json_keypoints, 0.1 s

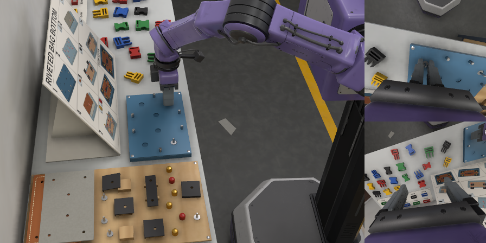R 598 -266 1104, 0 0 -100, 0 100 0, 94. L 499 -11 880, 0 0 -100, -7 100 0, 15. Base. Camera 510 1043 1848, -3 -70 -71, -100 4 1
{"right": {"points": [597.6, -265.9, 1223.8, 597.6, -322.8, 1103.7, 597.6, -208.8, 1103.8]}, "left": {"points": [499.8, -10.8, 1000.2, 498.1, 6.7, 880.2, 500.6, -27.8, 880.2]}, "base": [0.0, 0.0, 0.000]}

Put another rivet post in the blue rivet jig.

{"right": {"points": [597.5, -265.6, 1223.8, 597.5, -322.6, 1103.8, 597.5, -208.6, 1103.8]}, "left": {"points": [499.7, -9.8, 1009.1, 498.2, 7.6, 889.1, 500.8, -26.9, 889.0]}}
